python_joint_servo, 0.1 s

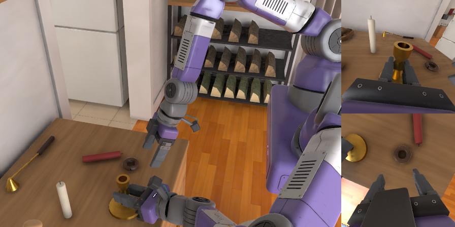R joints -21 63 -3 107 59 -12 -76, 471 46 49, 32 21 -92, 53 -85 0, 75. L joints -108 -84 -144 115 126 47 -54, 502 212 50, 95 -25 -20, -25 -97 0, 26. Torso joints 359. Camera 245 767 726, 19 -80 -57, -97 -24 2
right.servo_j([-0.360, 1.105, -0.052, 1.871, 1.038, -0.210, -1.330])
right.gripper.move(0.075)
left.servo_j([-1.892, -1.462, -2.510, 2.000, 2.200, 0.828, -0.944])
left.gripper.move(0.026)
torso.move(0.359)

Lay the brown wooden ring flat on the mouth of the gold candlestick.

right.servo_j([-0.454, 1.147, -0.165, 1.760, 1.202, -0.131, -1.348])
left.servo_j([-1.893, -1.460, -2.511, 2.001, 2.204, 0.827, -0.947])
left.gripper.move(0.000)
